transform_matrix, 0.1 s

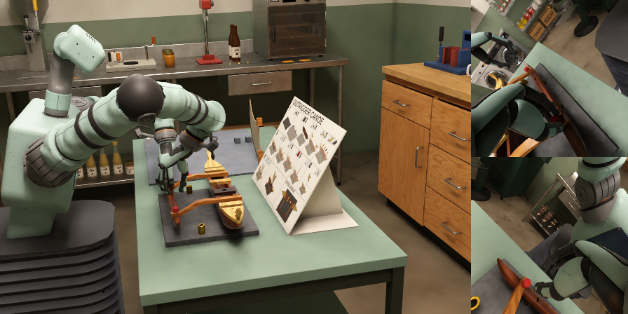R 385 -186 130, 0 0 -100, -100 -1 0, 20, tips 13 23 105, 20 55 105, 5 56 105. L 379 2 81, 5 12 -99, -2 99 12, 8, tips 13 -28 104, 20 -48 105, 5 -48 105. Base. Camera 329 -1427 626, 16 93 -32, 98 -19 -5
right matrix: 0.006 -1.000 -0.004 0.385 -1.000 -0.006 0.004 -0.186 -0.004 0.004 -1.000 0.130; gripper: 0.020; thumb: 0.013 0.023 0.105; index: 0.020 0.055 0.105; middle: 0.005 0.056 0.105
left matrix: -0.998 -0.020 0.055 0.379 -0.013 0.992 0.122 0.002 -0.057 0.121 -0.991 0.081; gripper: 0.008; thumb: 0.013 -0.028 0.104; index: 0.020 -0.048 0.105; middle: 0.005 -0.048 0.105
base: 0.000 0.000 0.000

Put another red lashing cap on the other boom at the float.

right matrix: 0.006 -1.000 -0.004 0.384 -1.000 -0.006 0.004 -0.186 -0.004 0.004 -1.000 0.125
left gripper: 0.000; thumb: 0.013 -0.031 0.103; index: 0.020 -0.046 0.104; middle: 0.005 -0.046 0.104
